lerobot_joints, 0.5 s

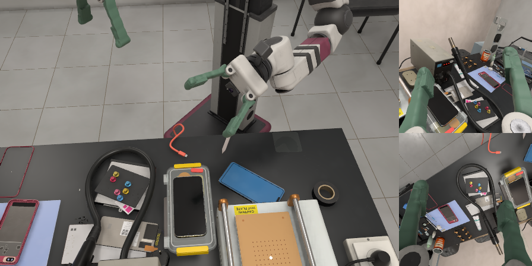R joints 89 -8 28 -164 110 -149, 521 79 378, 0 0 -100, 0 100 0, 100. L joints -10 31 100 -88 0 -30, 491 330 304, 100 -4 0, -3 -86 51, 100. Torso joints 840. Camera 813 581 755, -46 -40 -79, -65 76 0
{"right_j1.pos": 89.3, "right_j2.pos": -7.7, "right_j3.pos": 28.5, "right_j4.pos": -163.8, "right_j5.pos": 109.7, "right_j6.pos": -148.6, "right_grip.pos": 100, "left_j1.pos": -9.6, "left_j2.pos": 31.2, "left_j3.pos": 100.3, "left_j4.pos": -88.3, "left_j5.pos": -0.4, "left_j6.pos": -29.7, "left_grip.pos": 100, "t1.pos": 840.0}

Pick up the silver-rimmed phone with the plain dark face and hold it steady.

{"right_j1.pos": 89.2, "right_j2.pos": -7.7, "right_j3.pos": 28.5, "right_j4.pos": -163.8, "right_j5.pos": 109.6, "right_j6.pos": -148.6, "right_grip.pos": 100, "left_j1.pos": -5.8, "left_j2.pos": 13.4, "left_j3.pos": 92.5, "left_j4.pos": -81.6, "left_j5.pos": -13.1, "left_j6.pos": -67.5, "left_grip.pos": 100, "t1.pos": 840.2}
